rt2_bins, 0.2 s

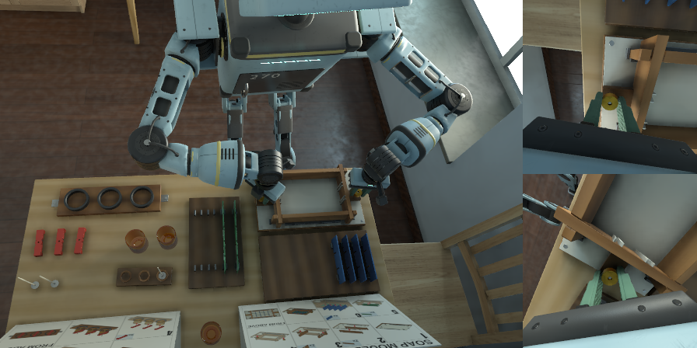R 421 -98 845, -1 1 -100, 76 65 0, 26. L 448 217 847, -1 0 -100, -24 -97 0, 26. Base. Camera 861 -299 1914, -43 18 -88, 18 98 11

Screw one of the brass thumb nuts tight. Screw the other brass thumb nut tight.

0 128 128 128 127 127 43 255 128 128 128 128 128 42 255 128 128 128
